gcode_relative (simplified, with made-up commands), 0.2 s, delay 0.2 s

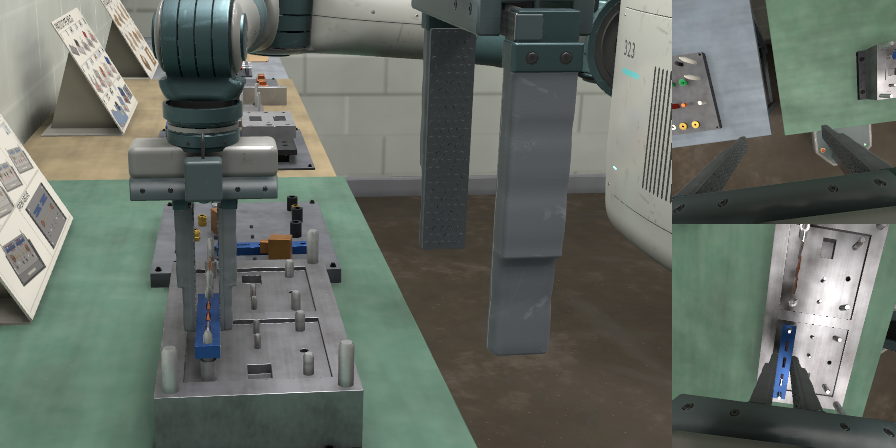R 580 82 85, 0 0 -100, -100 1 0, 21. L 446 504 278, 0 0 -100, 0 -100 0, 128. Base. Camera 570 937 435, -12 -95 -29, -99 12 1

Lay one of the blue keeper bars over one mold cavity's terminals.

T1 G91 G1 X-0.5 Y0.0 Z0.3 A0.0 B0.0 C0.0 S0.0
